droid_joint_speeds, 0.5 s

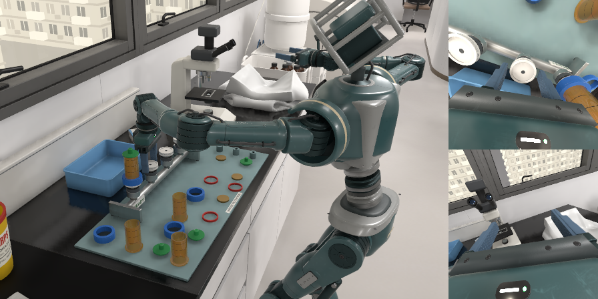R joints 70 103 -69 127 2 -24 -88, 493 -427 1195, 100 1 -1, 1 -100 1, 110. L joints 98 50 -103 75 -83 84 -132, 545 341 969, 1 -1 -100, -39 92 -1, 63. Torso joints 403. Base. Camera -373 1225 1662, 51 -73 -45, -81 -59 3

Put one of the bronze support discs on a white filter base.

[0.00, 0.00, -0.01, 0.00, -0.02, 0.00, 0.01, 0.00, 0.12, 0.12, -0.02, 0.30, 0.02, 0.06, 0.18, 0.49, 0.003, 0.000, 0.000, 0.000]
